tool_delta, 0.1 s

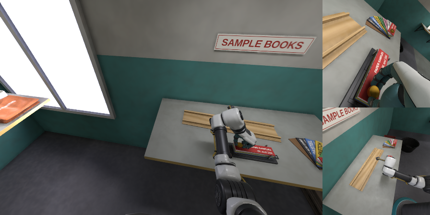R 423 596 399, 0 100 0, 97 0 -22, 20, tips 15 29 124, 24 65 125, 6 65 125, -10 43 56, -22 42 51. Base. Camera 662, 0 64 77, 100 0 0

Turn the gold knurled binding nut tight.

R500500499499500548485t502513497i499494498m501494498r500500500l501499501 B500500500
